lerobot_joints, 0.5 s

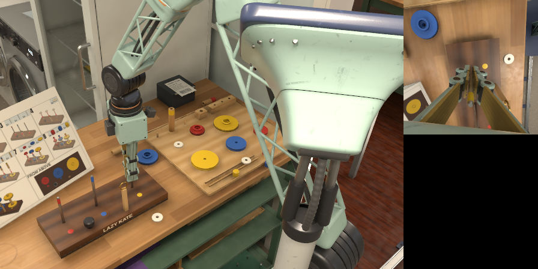R joints -12 25 122 1 34 115, 627 125 95, 0 1 -100, -97 25 1, 6. Torso joints 22. Base. Camera -236 603 1012, 59 -52 -62, -64 -77 4
{"j1.pos": -11.6, "j2.pos": 24.8, "j3.pos": 121.6, "j4.pos": 0.9, "j5.pos": 33.7, "j6.pos": 115.2, "grip.pos": 3, "t1.pos": 21.6, "forward.pos": 0.0, "left.pos": 0.0, "turn_left.pos": 0.0}

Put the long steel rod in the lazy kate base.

{"j1.pos": -12.0, "j2.pos": 24.9, "j3.pos": 121.6, "j4.pos": 0.3, "j5.pos": 33.6, "j6.pos": 116.1, "grip.pos": 0, "t1.pos": 21.6, "forward.pos": 0.0, "left.pos": -0.1, "turn_left.pos": 0.0}
